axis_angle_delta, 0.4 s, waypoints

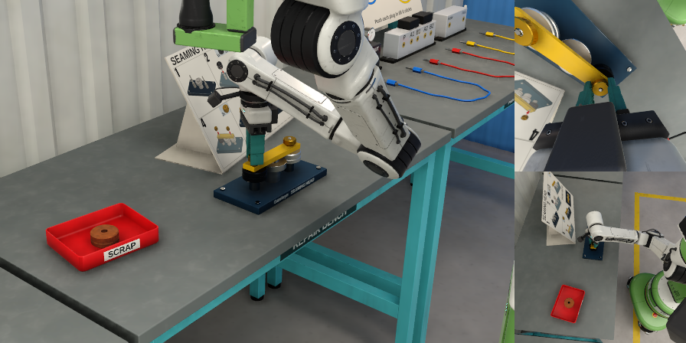R 552 -345 98, 0 0 -100, -54 84 0, 29. Base. Camera 28 1107 797, 30 -85 -43, -94 -34 1

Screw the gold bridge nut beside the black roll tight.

position: 0.0 0.0 0.0; rotation: 0.00 0.00 -1.00 15.7; gripper: 4.0
base: 0.0 0.0 0.0
